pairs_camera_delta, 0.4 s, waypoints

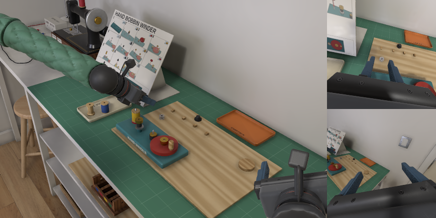R 247 101 610, 34 -36 87, 87 -22 -44, 110. L -54 -33 1172, 62 28 74, 61 43 -67, 38. Camera 716, 1 -84 -54

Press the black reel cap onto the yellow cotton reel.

R: position x=+0 y=+0 z=+0 rotation rx=+0.0 ry=+0.0 rz=-0.1 | L: position x=+94 y=-11 z=+22 rotation rx=+0.5 ry=+0.5 rz=+0.1 grip=-7
